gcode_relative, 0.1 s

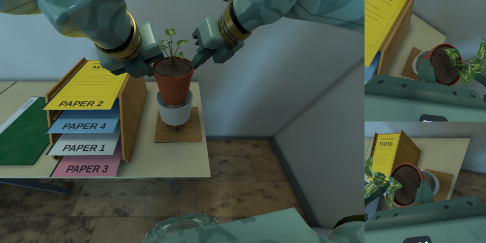R 548 -107 271, 46 42 -78, 34 -90 -29, 0. L 526 23 275, 59 -19 -78, 1 -97 24, 0. Base. Head -10 53. Camera 209 -13 454, 60 -10 -80, -17 -99 0

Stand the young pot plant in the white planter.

T1 G91 G1 X-0.1 Y-0.1 Z-12.1 A0.0 B0.0 C0.0 S0.2
T2 G91 G1 X-0.8 Y0.1 Z-11.3
